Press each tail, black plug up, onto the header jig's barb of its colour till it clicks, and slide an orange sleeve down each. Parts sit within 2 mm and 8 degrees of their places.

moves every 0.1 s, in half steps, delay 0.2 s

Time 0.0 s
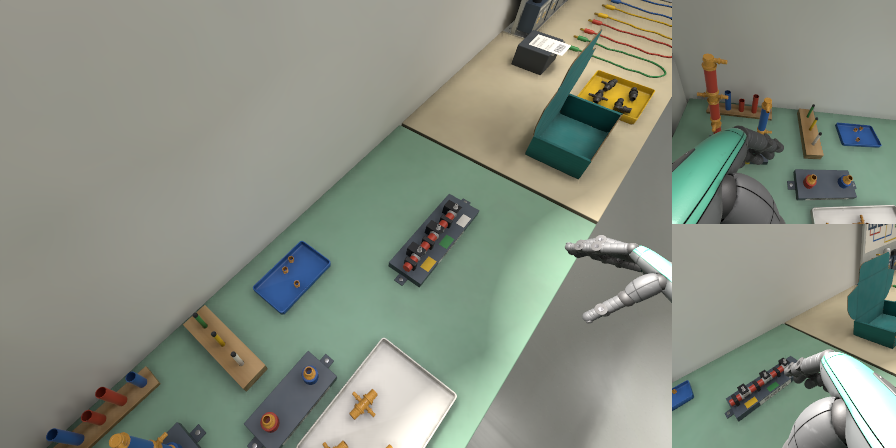C555 R590643320427567510510495599096t515488623i521606624m504606625r487607622l472604602e654689272 L455634234549568555585478452096t515512623i521394624m504394625r487393622l472396602e460675165

hold
B502496505
B508486519
B516472538
B523461555
B527454564
B528452567
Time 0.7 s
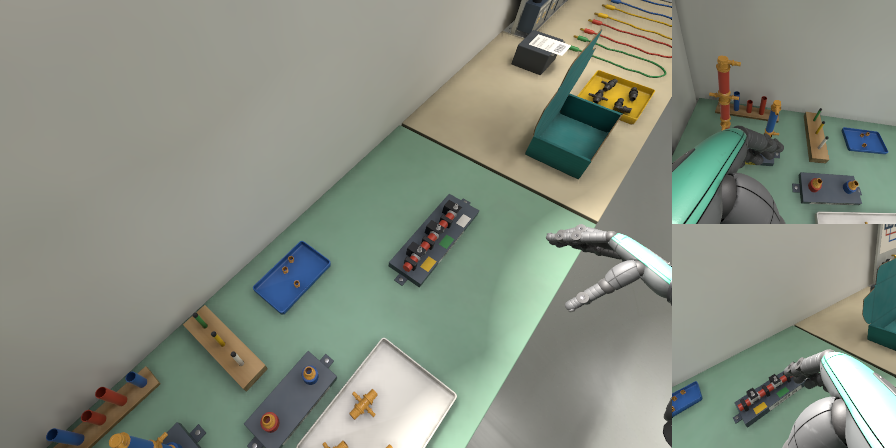C555 R578642330426567504501495600096t515488623i521606624m504606625r487607622l472604602e646689288 L452634233544567559589478460096t515512623i521394624m504394625r487393622l472396602e463675165

B526456562
B521465550
B514477532
hold
hold
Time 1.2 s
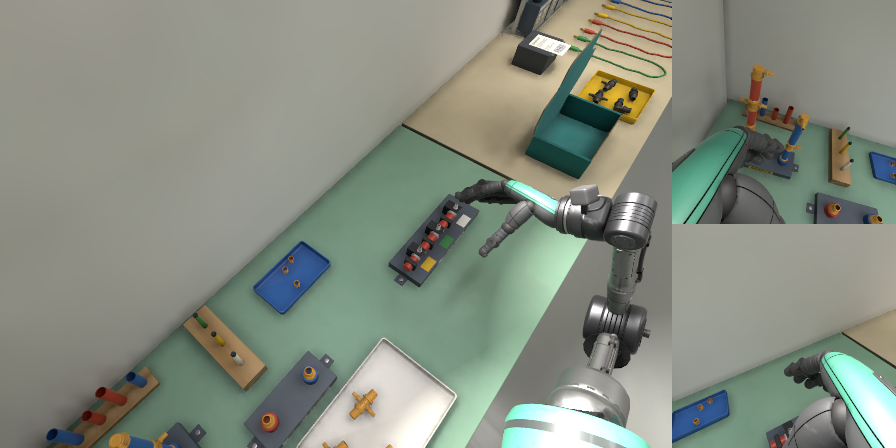C555 R550643351427567489482496598096t515488623i521606624m504606625r487607622l472604602e625689322 L444634232532568566595478477096t515512623i521394624m504394625r487393622l472396602e468675166

R505494491
hold
hold
hold
hold
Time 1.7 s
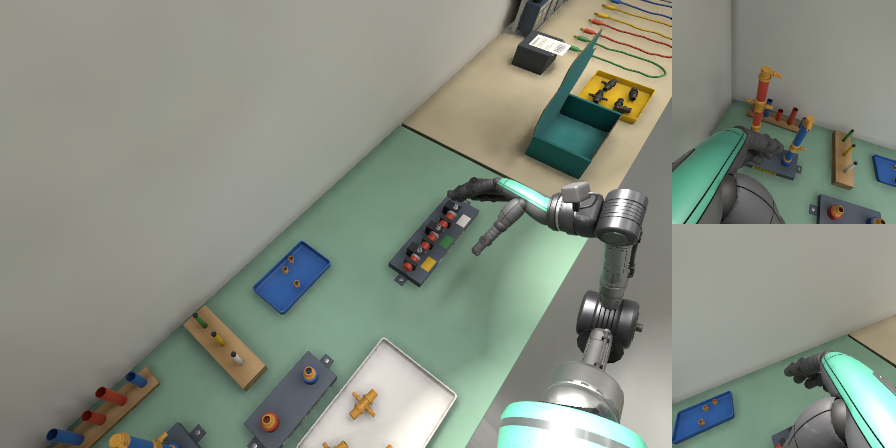C555 R550643350427567489482495598096t515488623i521606624m504606625r487607622l472604602e625689322 L444634230532568567595478478096t515512623i521394624m504394625r487393622l472396602e468675165

hold
hold
hold
hold
R503494500 L501494498
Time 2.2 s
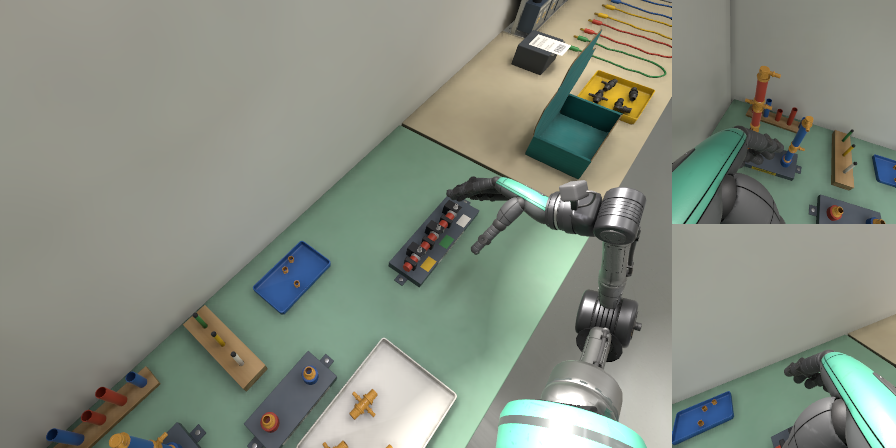C555 R550643350427567489482495598096t515488623i521606624m504606625r487607622l472604602e625689322 L444634231532568566595478478096t515512623i521394624m504394625r487393622l472396602e468675166

R504484498e489492507 L504482498e506484499
R504472498e487484510 L504468498e510470498
R504458498500500503500e488470508 L506456499500500503500e517456495
R506454499e492460506 L504452498e518450494
R504442498e490450510 L504440498e518440497
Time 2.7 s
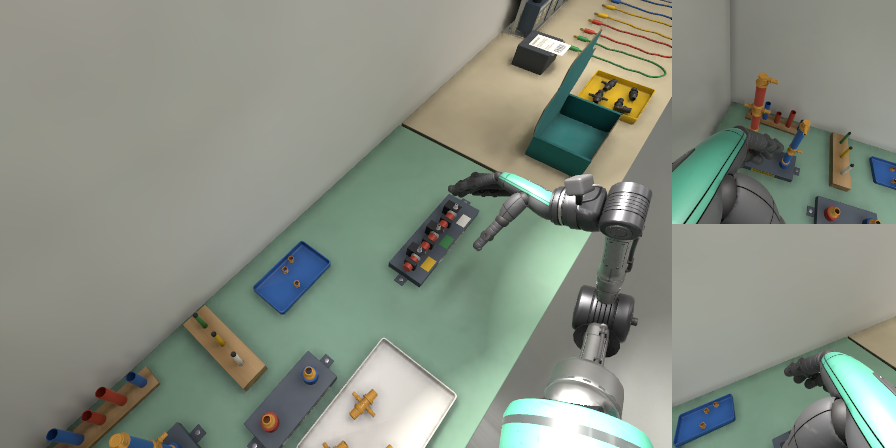C555 R550638350426567489482496598096t515488623i521606624m504606625r487607622l472604602e622685324 L445628231531568567595478478096t515512623i521394624m504394625r487393622l472396602e470669165

R501446498e492450509 L501446498e517444498
R500452500e495454506 L500452500e517450498
R499456502e499456502 L499456502e517452495
R500456500e502456501 L500456500e517452495
R501456498e503458500 L500458500e517454495
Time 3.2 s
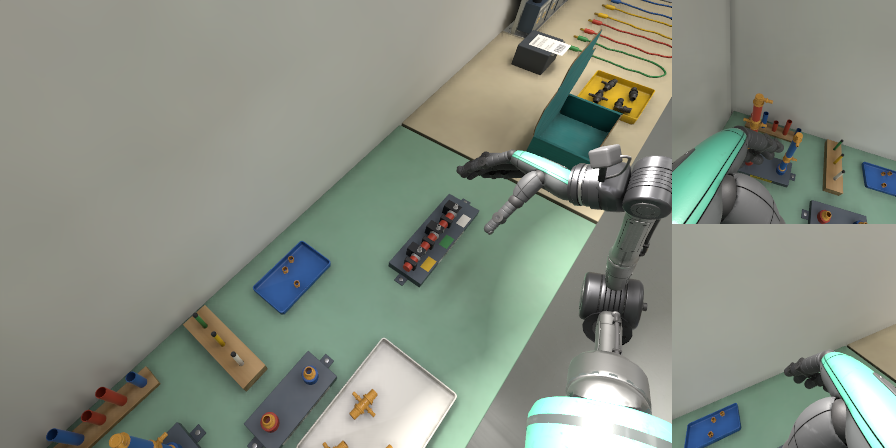C555 R551624350426566489481495598096t515488623i521606624m504606625r487607622l472604602e621673326 L445615230531568566595479477096t515512623i521394624m504394625r487393622l472396602e474655165

R501456498e501458498 L500458500e515454497
R500456500e500456500 L500456500e515452497
R499458502e501458498 L500458500e514454496
R499458502e500456500 L497458500e514454496
R499456502e500456500 L497458500e514452499
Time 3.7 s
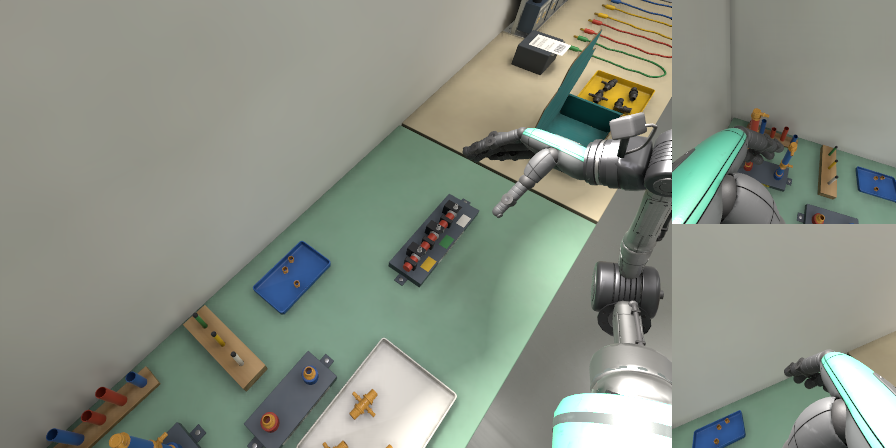C555 R551613350426566489481495598096t515488623i521606624m504606625r487607622l472604602e621662326 L445604230531568566595479477096t515512623i521394624m504394625r487393622l472396602e478642164

R498454499e499454502 L498454499e513450500
R500454500e496456502 L500456500e513452500
R500456500e496456502 L497458500e511454499
R499460502e497460500 L499462502e511458499
R497462500e496462499 L499462502501500498500e510458500
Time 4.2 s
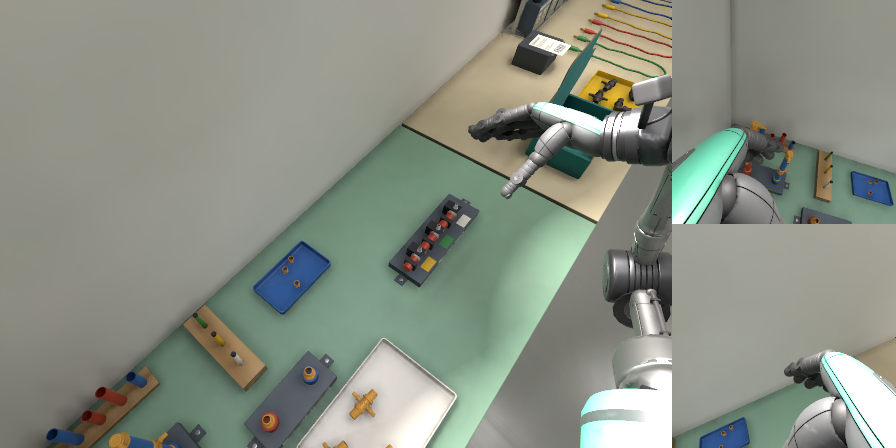C555 R551602350426566489481495598096t515488623i521606624m504606625r487607622l472604602e620651326 L445593230531568566595479478096t515512623i521394624m504394625r487393622l472396602e481630164

R499460502501502498500e492462501 L497460500e510456500
R498462499e490464500 L497462500e510458500
R498472499e490474497 L498474499e510468500
R497484500e487486497 L500486500
R499496502498500499500e486498501 L499496502
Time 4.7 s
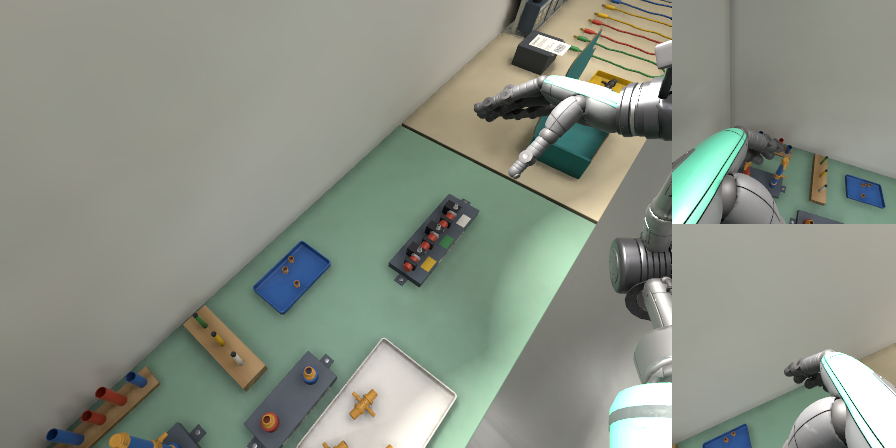C555 R550593350426567490482495598096t515488623i521606624m504606625r487607622l472604602e619642326 L444584231531567567595478477096t515512623i521394624m504394625r487393622l472396602e483620164

L499500502498500499500
hold
hold
L501496498
R503496500
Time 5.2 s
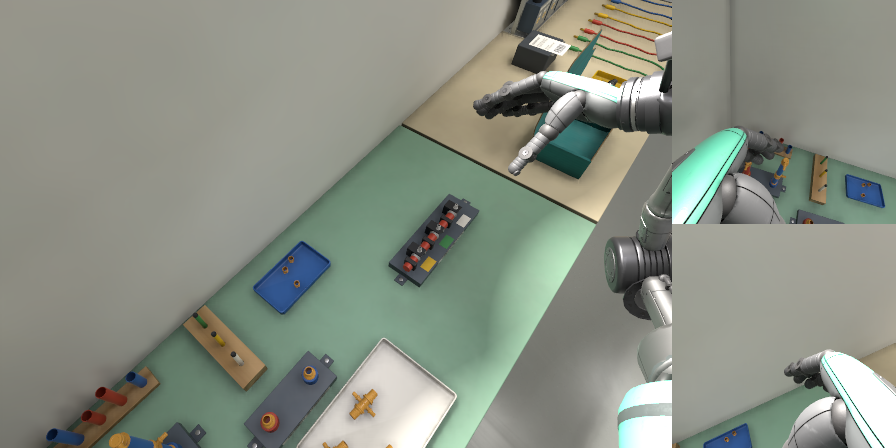C555 R549593350427567489482496598096t515488623i521606624m504606625r487607622l472604602e617642326 L444584231532568566595477478096t515512623i521394624m504394625r487393622l472396602e484619164

Ri499500500m500496500
Ri497500500m500476497r500484501l500495502
Ri496500500m501450480r500456492l502471507
Ri496500500m502447456r502439465l506443491
Ri497500500m502468458r503455448l507443463
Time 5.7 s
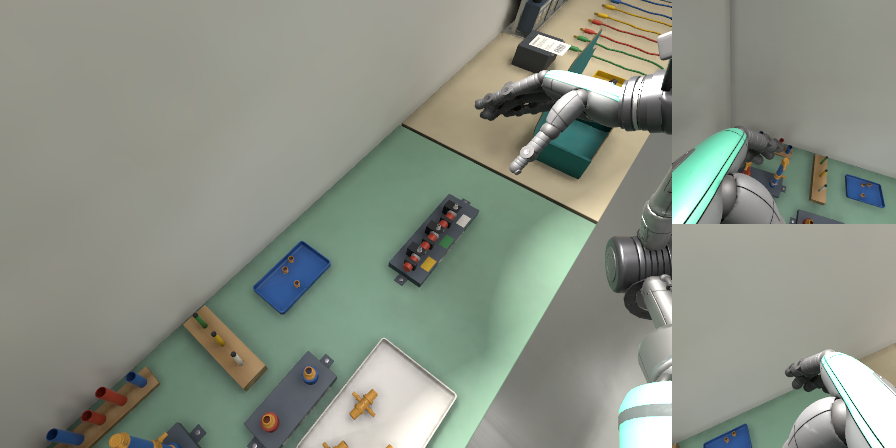C555 R550593350427567489482496598088t515488623i518605624m504576620r487584622l472593607e617642326 L444584231532568566595477478096t515512623i521394624m504394625r487393622l472396602e484619164

Rm501489476l504470455
Rl500494469
Rm500499495l500500491
R498500499t500501501i500498501r500501496l501501496
R489510494500498500500t500507501i500493501
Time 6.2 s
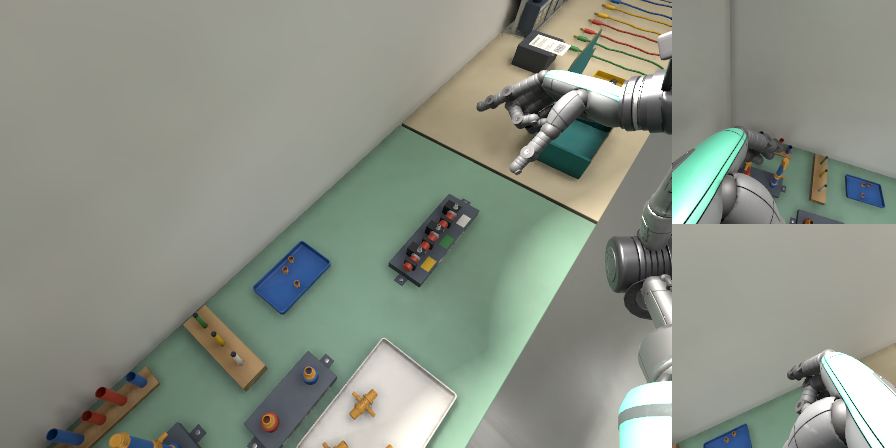C555 R550593350427567489482496598071t515488623i515604624m506543577r490539570l478538562e617642326 L444584231532568566595477478096t515512623i521394624m504394625r487393622l472396602e484619164

R478522489500496500500t500512501i500488501
R459542484500496500500t500514501i500487500r500500499l500500499
R441558478500494500500i500489500
R432570473498492499500i500488500
R429572470498492499500t500503498i500488500
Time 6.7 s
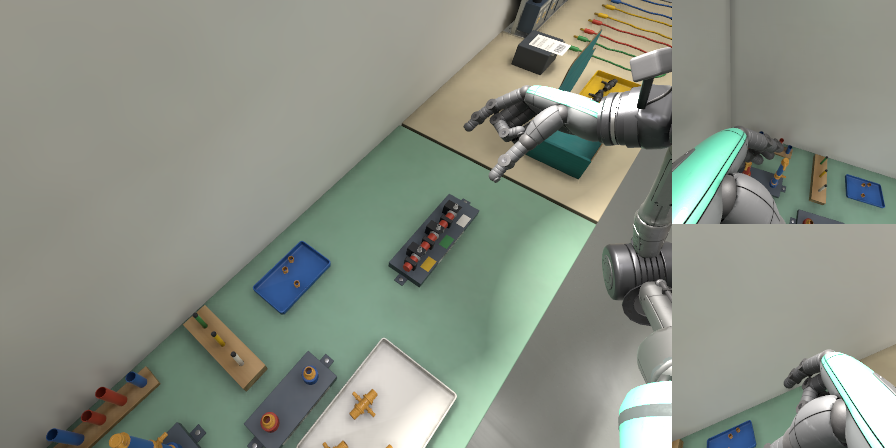C555 R542600347427567487479496598047t515504626i515588625m506543575r490540566l479539560e617647324 L444584231532568566595477478096t515512623i521394624m504394625r487393622l472396602e484619164

R426574470500492500500t500509500i500489500
R426574470500492500500t500512500i500488500
R427574469498492499500t500512500i500488500e510518482
R429574470498492499500t500510500i500494500e510512488
R428574472500492500500t500510500i500494500
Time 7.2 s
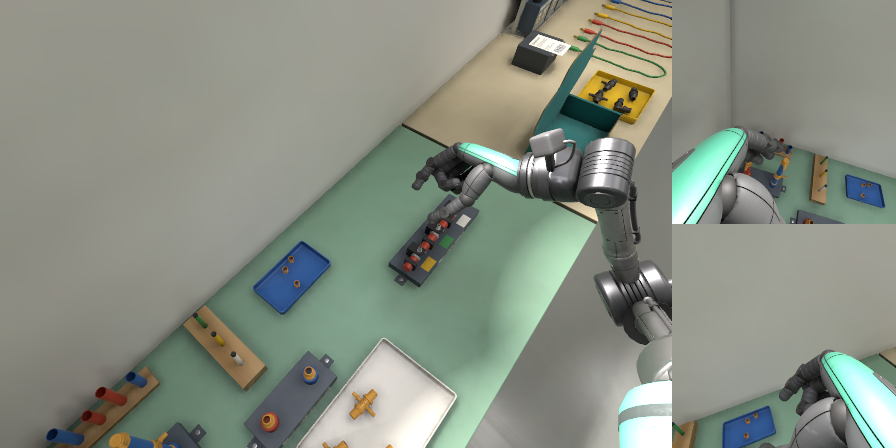C555 R524619339429568481472497596025t515516624i516569626m506543574r490540566l479539559e617655319 L444584231532568566595477478096t515512623i521394624m504394625r487393622l472396602e484619164

R428576472500492500500t500510500
R426574470500492500500t500502499i500495499
R426574470500492500500t501516496i502482494m500500498r500500498l500500499
R428572472501492498500t500503500i500501500m500501500r499500500l500499500
R428572472500494497500t499501501m500500501r500500501l500500501
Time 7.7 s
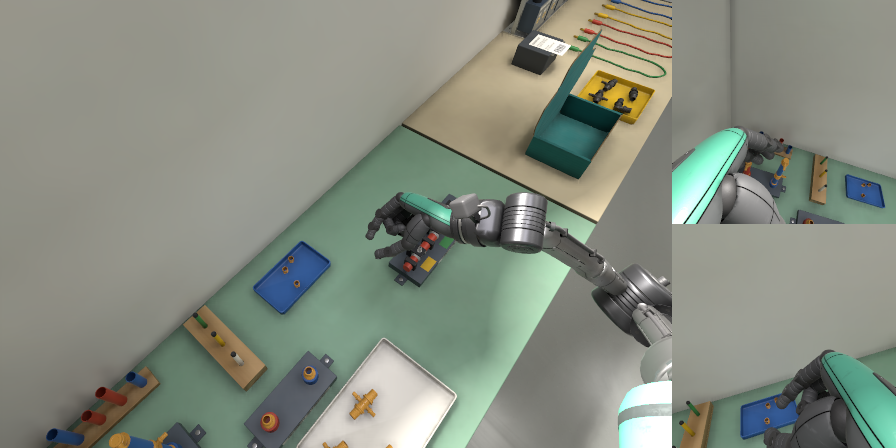C555 R506638332431568476465497594006t516529623i516557624m506543574r490540566l479539559e617656318 L444584231532568566595477478096t515512623i521394624m504394625r487393622l472396602e484619164

R426574473498494499500t499497502m500500501r500500501l500500501
R426574473500494500500
R428574475500492500500i499501500
R426574473500492500500
R426576473498492499500
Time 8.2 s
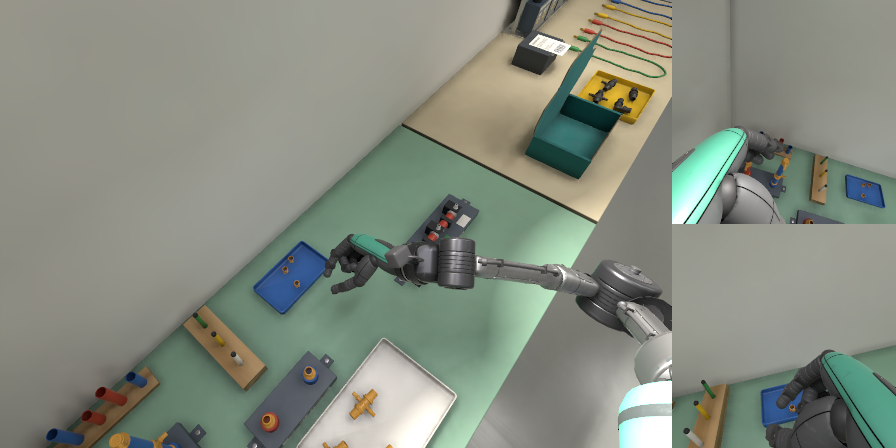C555 R487657324434569471458498591008t515530625i516563625m506544575r490540566l478539560e609657320 L444584231532568566595477478096t515512623i521394624m504394625r487393622l472396602e484619164

R426574473498494499500
R426574473500494500500
R426574473500494500500
R429572473500494500500
R433564474500494500500
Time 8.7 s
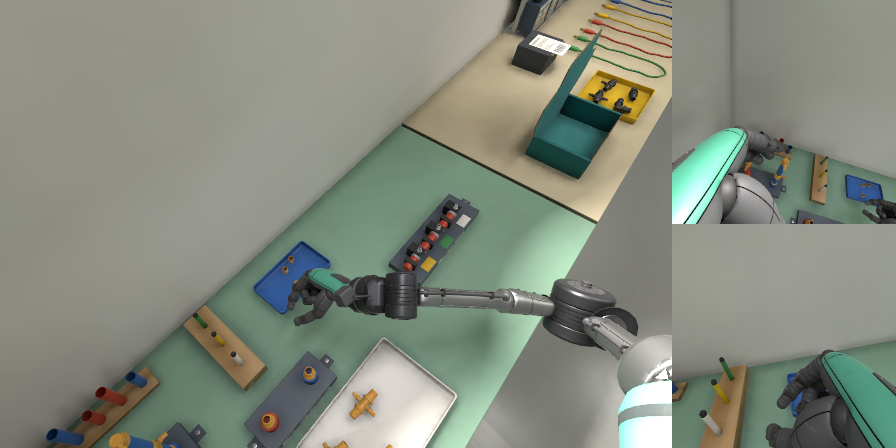C555 R469676316436569466452499588008t515530625i515563625m506544575r490540566l478539560e594666314 L444584231532568566595477478096t515512623i521394624m504394625r487393622l472396602e484619164

R444550477
R460532483
R478516492
hold
R499500502
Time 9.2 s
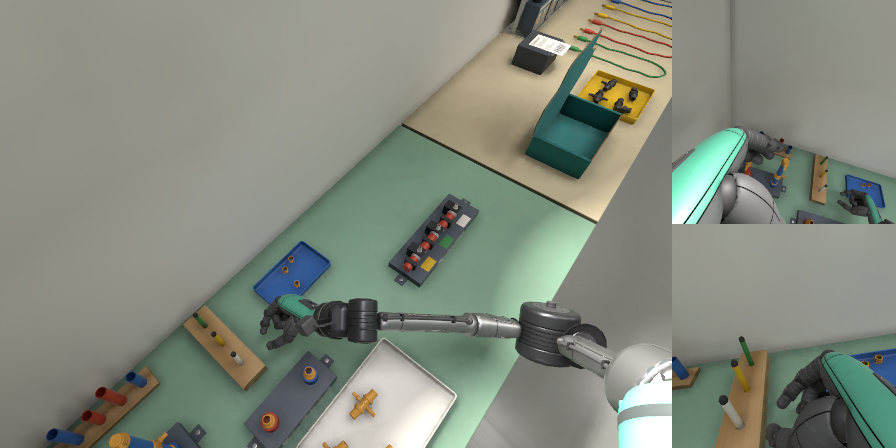C555 R457687310438569464449499586008t515530625i515563625m506544575r490540566l478539560e584670307 L444584231532568566595477478096t515512623i521394624m504394625r487393622l472396602e484619164

hold
hold
R489506491500500497500
R477514484
R462522474
R457524470
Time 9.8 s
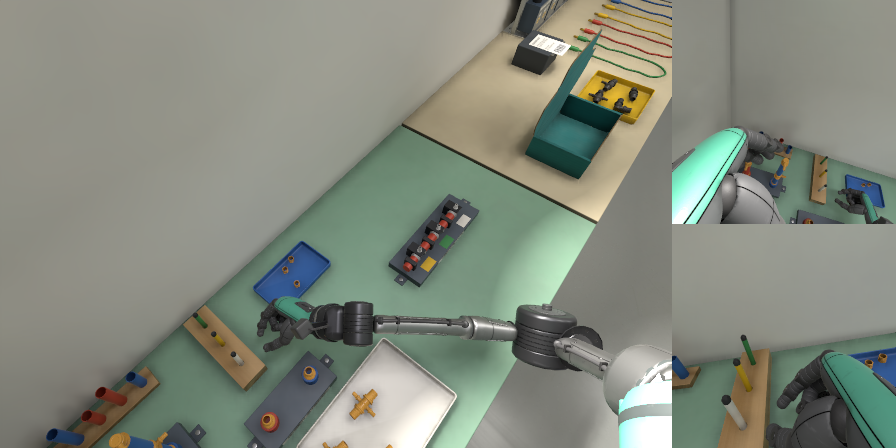C555 R454688309438570464450500586008t515530625i515563625m506544575r490540566l478539560e581671306 L444584231532568566595477478096t515512623i521394624m504394625r487393622l472396602e484619164

R459520471
R469514477
R474508484
R480508486
hold
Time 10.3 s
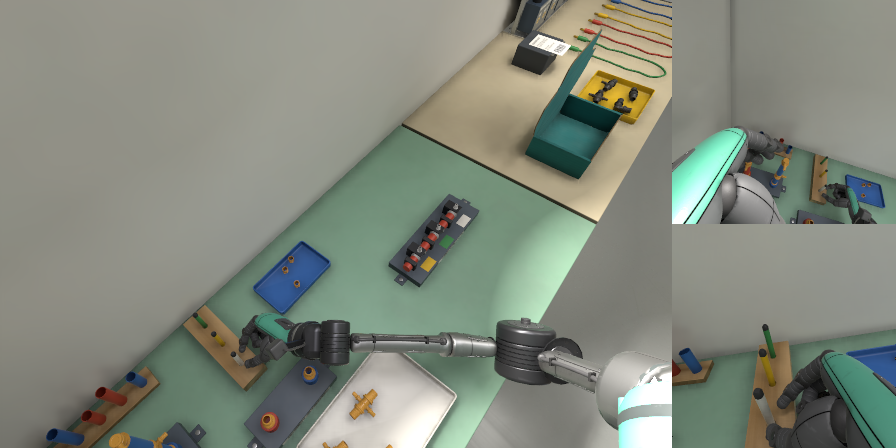C555 R445693303438570464449500586008t515530625i515563625m506544575r490540566l478539560e573672300 L444584231532568566595477478096t515512623i521394624m504394625r487393622l472396602e484619164

R495500496
hold
R500500500498500499500t500506500i500495500
hold
Rt500506500i501495500
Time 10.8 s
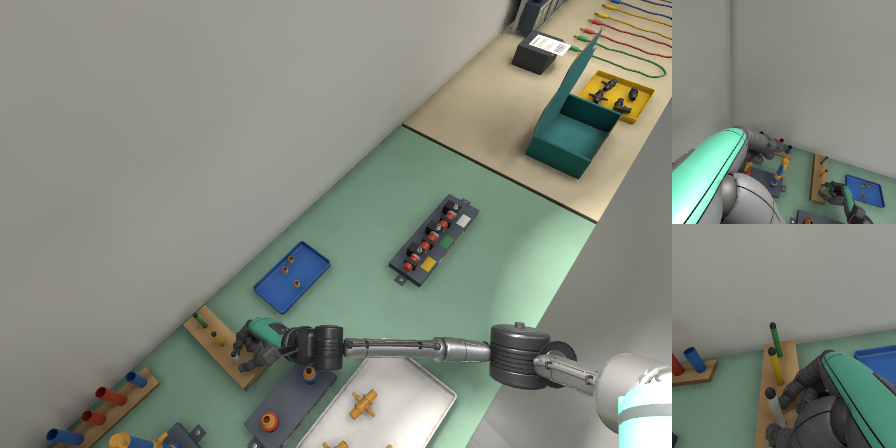C555 R443693302438570464449500586006t515532625i515562625m506544575r490540566l478539560e571672299 L444584231532568566595477478096t515512623i521394624m504394625r487393622l472396602e484619164

Rt500506500i501495500
Rt500502499i500498499
Rt501506498i501494498m500500499r500500499l501500499
Rt501510496i502490496m500500497r500500497l501500497
hold
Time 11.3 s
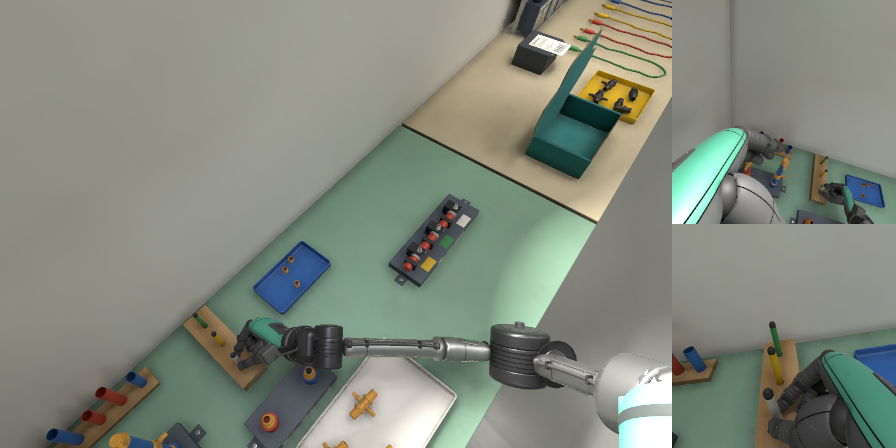C555 R443693302439570464449501586000t515536625i516558625m506544574r490540566l479539560e571672299 L444584231532568566595477478096t515512623i521394624m504394625r487393622l472396602e484619164

Rt501510497i501490497m500500497r500500497l501500497
Rm500500497r500500497
Rm500500497r500500497l501500498
Rm500500497r500500497l500500498
hold
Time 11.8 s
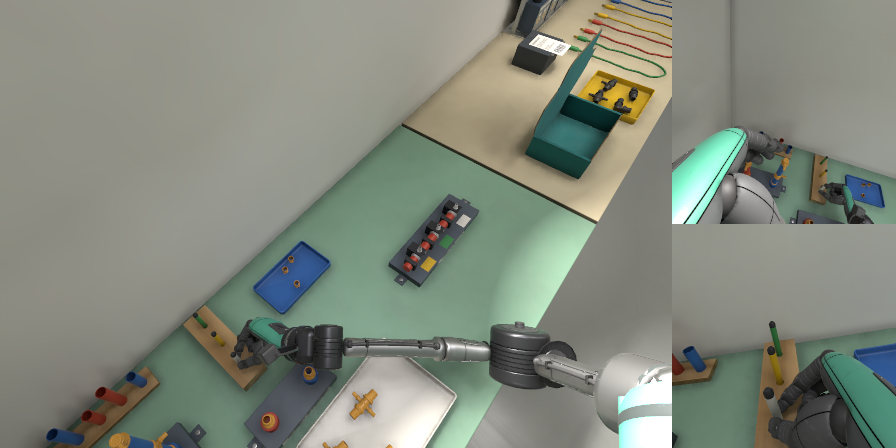C555 R443693302439570464449501586000t515537624i516557626m506544569r490540561l479539555e571672299 L444584231532568566595477478096t515512623i521394624m504394625r487393622l472396602e484619164

R500496500m500500497r500501497l500500498
R502480501e500492510
R502460501m500500497r500501498l500501498e497488513
R505442504e497486516
R512434507500502500500m500501497r499501499l500501499e502488517
R535442521500510500500
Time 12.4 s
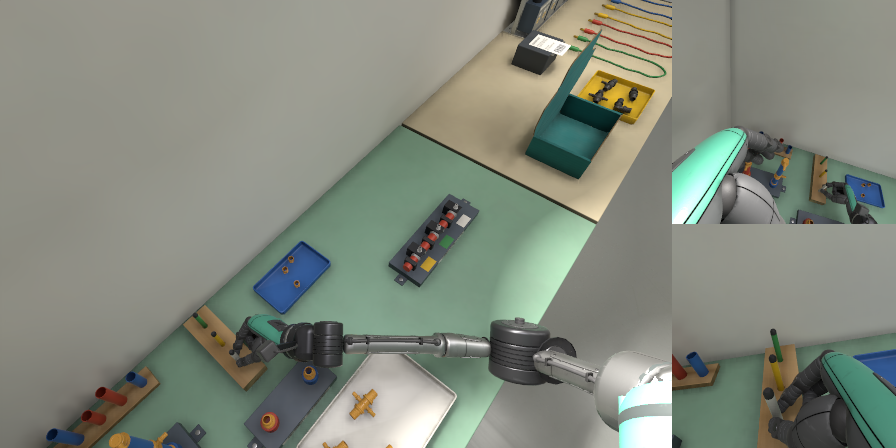C555 R444687302439570464450501586000t515537624i516557626m506544565r490541557l479540552e570670301 L444584231532568566595477478096t515512623i521394624m504394625r487393622l472396602e484619164

R558456537500518500500
R578470550500522500500r500501499l500501499
R587476558500524500500
R591482562500526500500
R591484562500526500500e576498521
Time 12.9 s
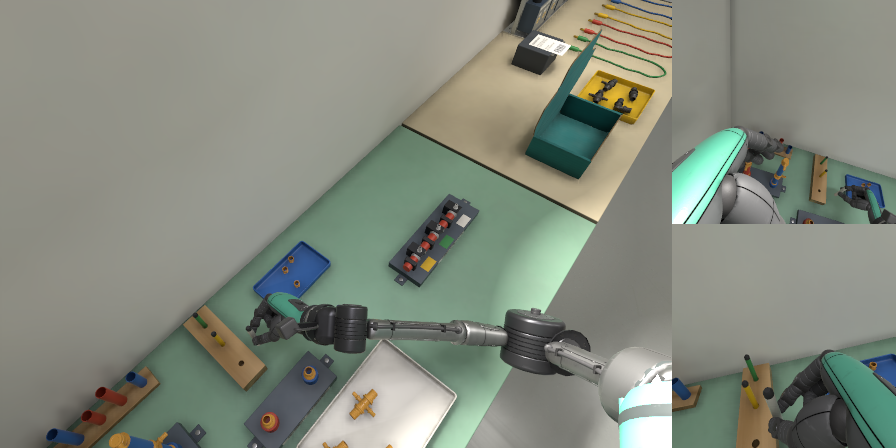C555 R458676312434570473463500593000t515537624i516557626m506545563r490542556l478541551e581670306 L444584231532568566595477477096t515512623i521394624m504394625r487393622l472396602e484619164

R593488560502526501500e577494519
R593492560500526500500
R593496560500526500500
R591496562500526500500
R591498562501526498500
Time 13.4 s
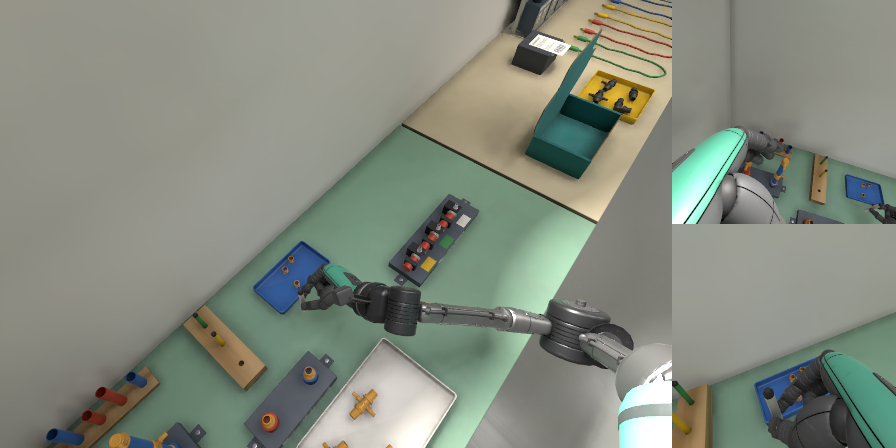C555 R481674328429570488484501599000t515537624i516557626m506545563r490542556l478541551e600670309 L444584231532568566595477478096t515512623i521394624m504394625r487393622l472396602e484619164

R591498562501526498500e569488494
R591498562500528500500e567488490
R591498562500528500500
R591500562500526500500
R591500562500526500500
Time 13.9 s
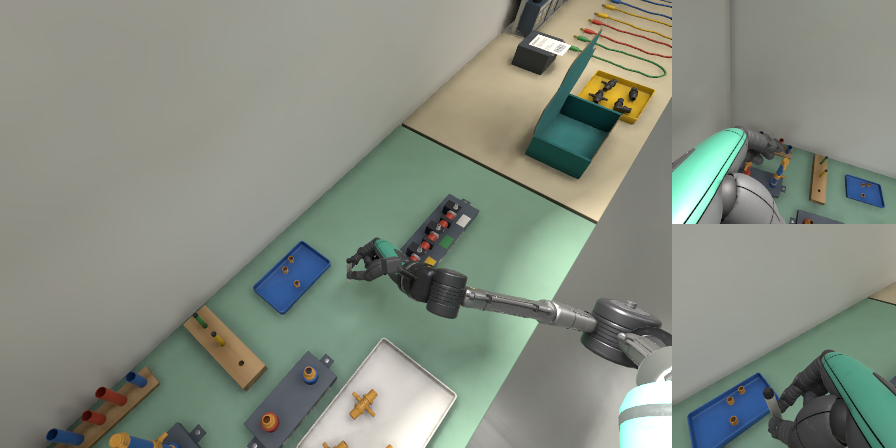C555 R504673344428570505507500600000t515537624i516557626m506545563r490542556l478541551e617667307 L444584231532568566595477478096t515512623i521394624m504394625r487393622l472396602e484619164

R593500563500528500500e550498471
R592498565500528500500e544496471
R590498563500528500500e538498472
R590498563500526500500e532500470
R591500562501526498500e528500472
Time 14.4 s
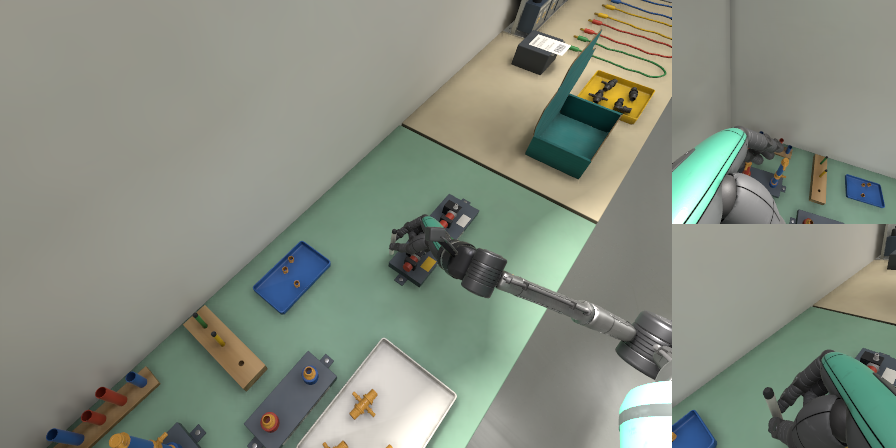C555 R527672360431570520529501596000t515537624i516557626m506545563r490542556l478541551e629667299 L444584231532568566595477478096t515512623i521394624m504394625r487393622l472396602e484619164

R590496561501526498500e525500476
R590496561500528500500e519500480
R589496562500528500500e514500483
R589494562502528501500e511498486
R587496561500526500500e509500492
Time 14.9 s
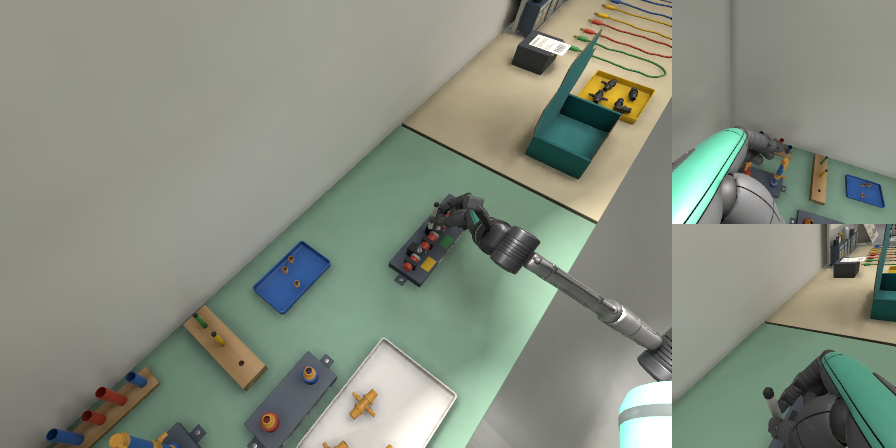C555 R550672376438570535550501587000t515537624i516557626m506545563r490542556l478541551e635667293 L444584231532568566595477478096t515512623i521394624m504394625r487393622l472396602e484619164

R580502560500526500500e503500497
R566510559501524498500e495502503
R534520546501516498500e492502506
R507526529e491504508
R494518513e493502505
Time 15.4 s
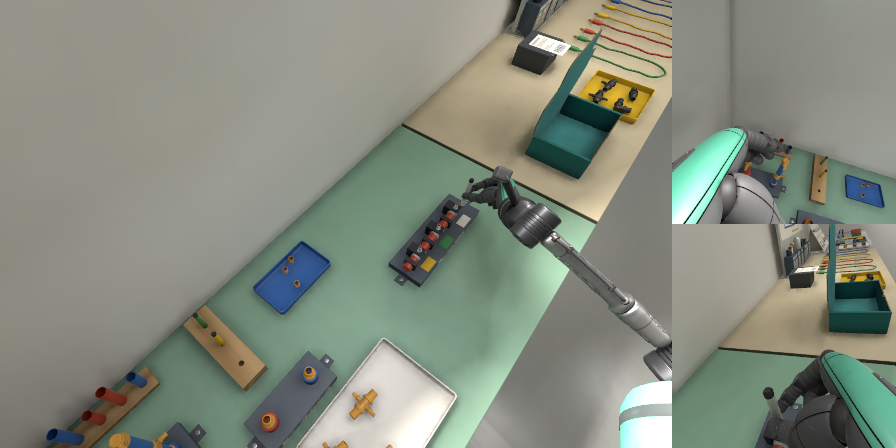C555 R567674390446570547566500575000t515537624i516557626m506545563r490542556l478541551e635667293 L444584231532568566595478478096t515512623i521394624m504394625r487393622l472396602e484619164

hold
R498500499
hold
hold
R493504505
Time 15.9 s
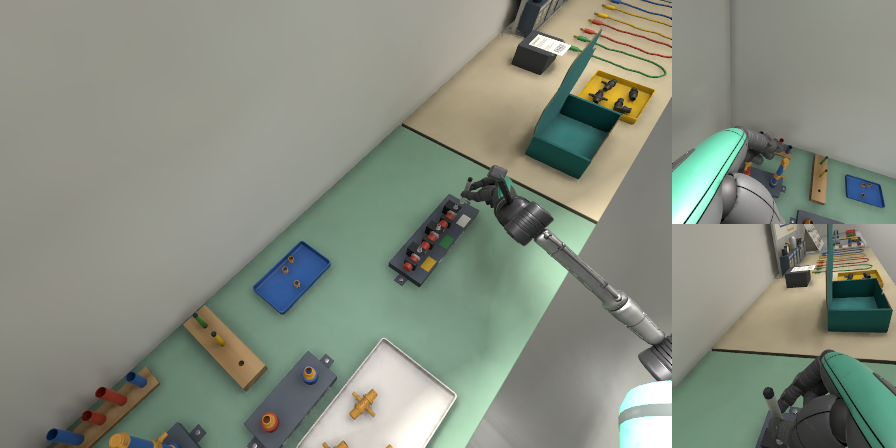C555 R567676392446570547566500575000t515537624i516557626m506545563r490542556l478541551e634667293 L444584231532568566595477478096t515512623i521394624m504394625r487393622l472396602e484619164

R488508508
R488510508
R493512505
R497510503
R500508500
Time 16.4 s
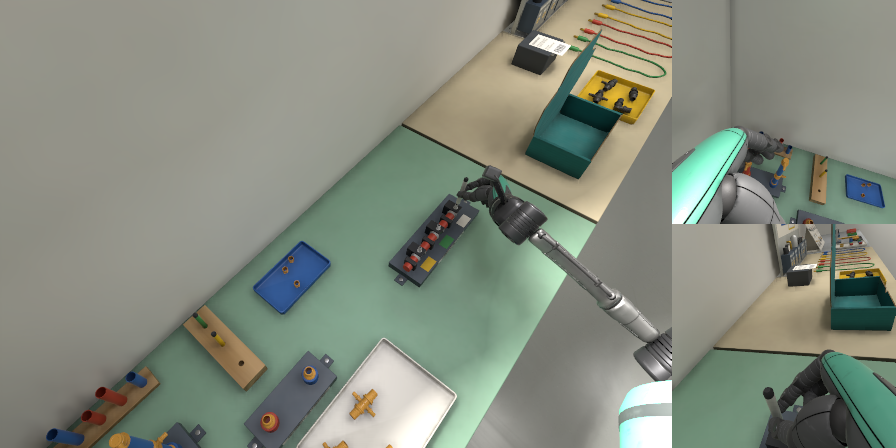C555 R565678394446570547566500575000t515537624i516557626m506545563r490542556l478541551e633668294 L444584231532568566595477478096t515512623i521394624m504394625r487393622l472396602e484619164

R501506498
R501506498
R500506500
R500506500
R500506500
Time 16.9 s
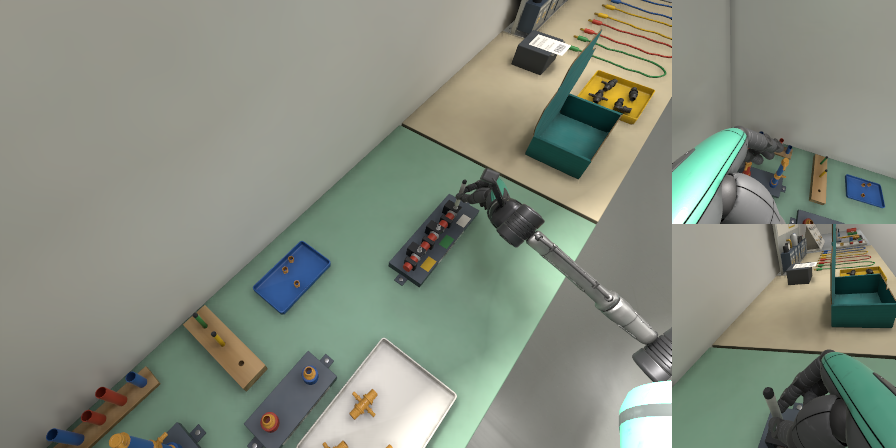C555 R565680394446570547566500575000t515537624i516557626m506545563r490542556l478541551e633668294 L444584231532568566595477478096t515512623i521394624m504394625r487393622l472396602e484619164

R500506500
hold
hold
hold
R502506501t501507498i501492498r500501500
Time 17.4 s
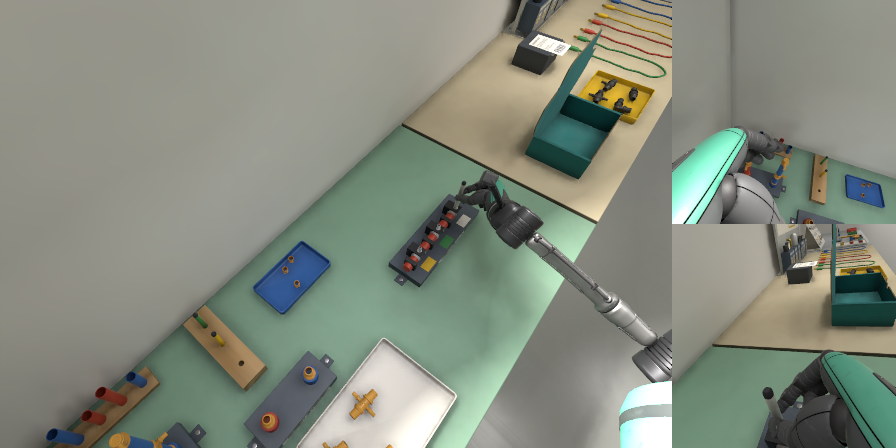C555 R565681393446570547566500575000t515537624i516557625m506545563r490542556l478541551e632668293 L444584230532568566595478478096t515512623i521394624m504394625r487393622l472396602e484619164

R502508501t500502499i500497499
Rt500499500i500501500r500499500
R500510500i500502500r500499500
Rt500499500i500502500
Rt499498500i499503500
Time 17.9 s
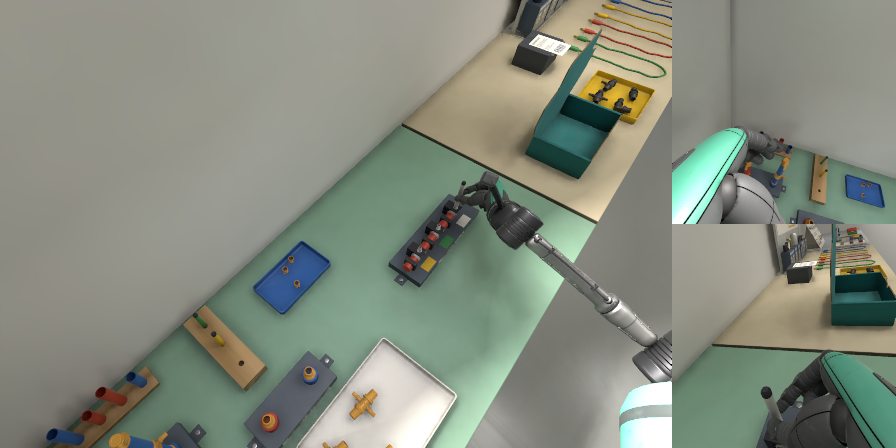C555 R565682393446570547566500575001t516536625i516558626m506545563r490542556l478541551e632669293 L444584231532568566595477478096t515512623i521394624m504394625r487393622l472396602e484619164

R500492500t499495500i499505500m500500502r500500501l500499501
R500484500i499504500r500498503e504494508
R497470500498500499500i500502500m500499507r500499506l501498505e502488517
R496460502497500497500m500497506l501499504e498486524
R493452505494500495500m500499506r500500503e493484531
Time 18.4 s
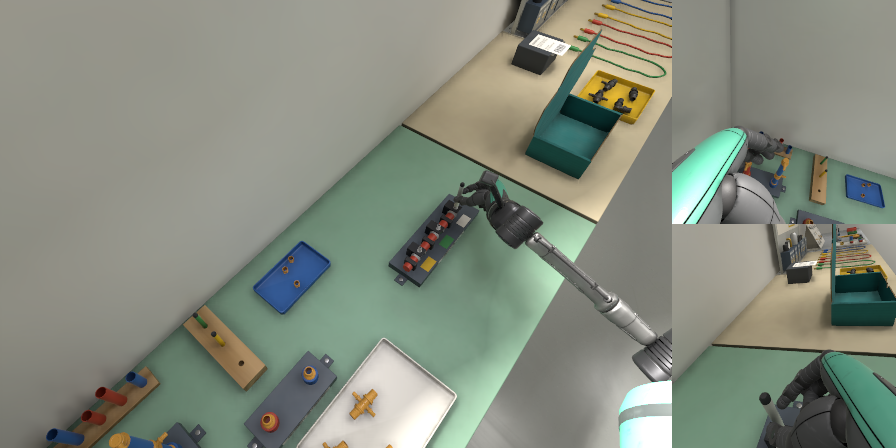C555 R565680394447570547566500575008t515531625i515563626m507545566r490540559l478540553e633668294 L444584231532568566595477478096t515512623i521394624m504394625r487393622l472396602e484619164

R489456507494500492500m500500505r500500502l500501503e490482538
R480464509494500492500r500500502l500500503e484480541
R471478513495500493500r500500502l500500502
R466488516495500496500r500500502l500500502
R468500517r500500502
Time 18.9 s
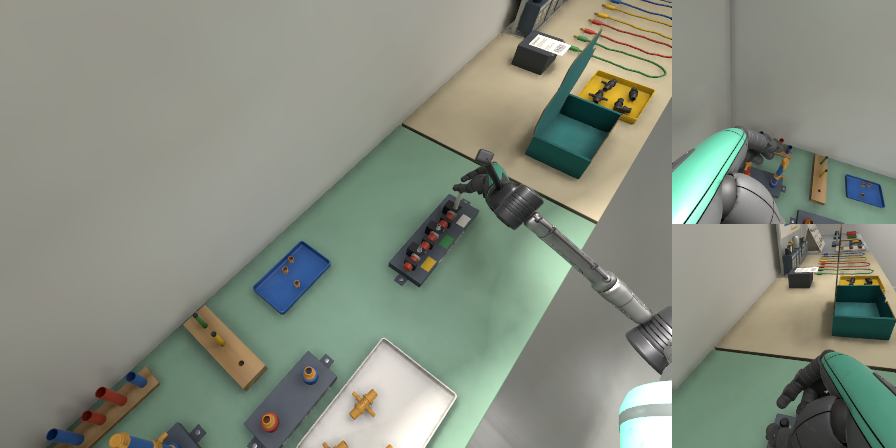C555 R561670396450575544566500575007t515531625i515563626m507543574r490540564l478540558e629663304 L444584231532568566595478478096t515512623i521394624m504394625r487393622l472396602e484619164

R476510514
R485518509l501499501
R495522503
R500524500
R501524498
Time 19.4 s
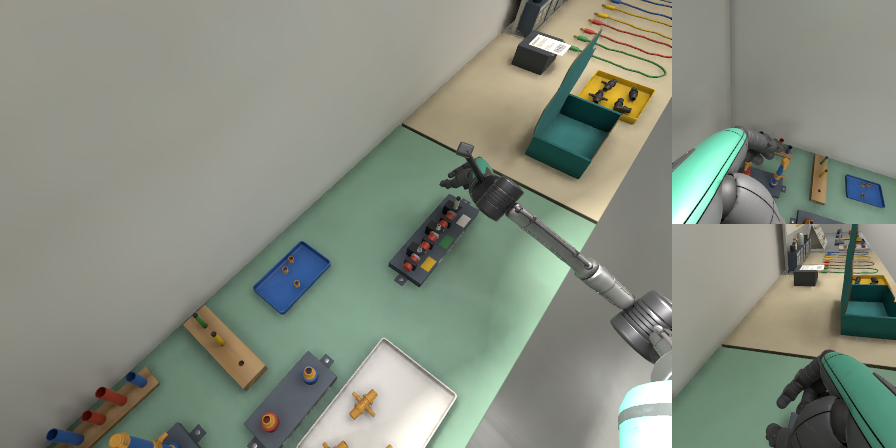C555 R555673399451576543566500575007t515531625i515563626m507543574r490540566l479539560e625662307 L444584231532568566595477478096t515512623i521394624m504394625r487393622l472396602e484619164

R500524500e505500497
R500522500
R500520500
R500514500
R500506500
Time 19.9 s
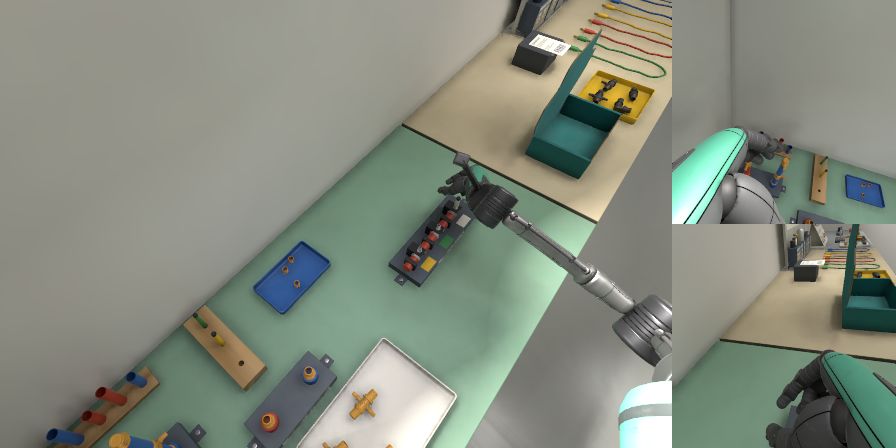C555 R556679398451576542566501575007t515531625i515563626m507543574r490540566l479539560e626663306 L444584231532568566595477478096t515512623i521394624m504394625r487393622l472396602e484619164

R500502500
hold
hold
hold
R500480500
R500462500
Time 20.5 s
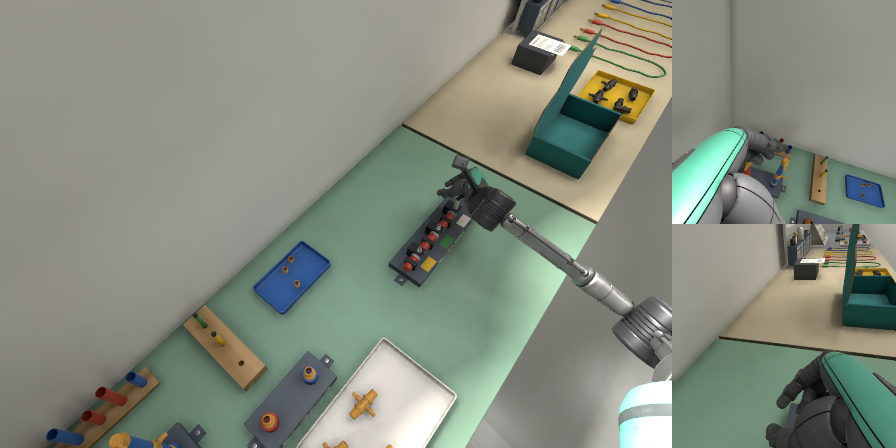C555 R555680399451576543566501575007t515531625i515563626m507543574r490540566l479539560e626664306 L444584231532568566595477478096t515512623i521394624m504394625r487393622l472396602e484619164

R502442501
R501438498e499482520
R504438493501500498500
R508450481505500497500
R513470465517498495500
